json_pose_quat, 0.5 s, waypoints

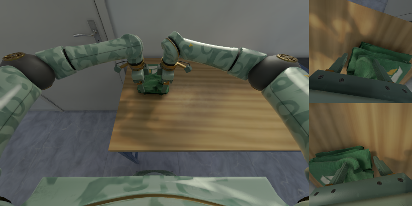R 560 -48 75, 11 10 -99, -99 1 -10, 76. L 561 62 74, 10 -10 -99, 99 1 10, 76. Base. Head 0 55. Camera 159 0 472, 57 0 -82, 0 -100 0
{"right": {"position": [0.560, -0.048, 0.075], "rotation": [0.071, -0.704, 0.706, -0.003], "gripper": 0.076}, "left": {"position": [0.561, 0.062, 0.074], "rotation": [0.071, 0.703, 0.708, 0.000], "gripper": 0.076}, "base": [0.000, 0.000, 0.000], "head": [0.000, 0.961]}

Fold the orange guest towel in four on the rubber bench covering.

{"right": {"position": [0.533, -0.048, 0.074], "rotation": [0.068, -0.704, 0.707, 0.000]}, "left": {"position": [0.535, 0.061, 0.074], "rotation": [0.068, 0.703, 0.708, -0.002]}}
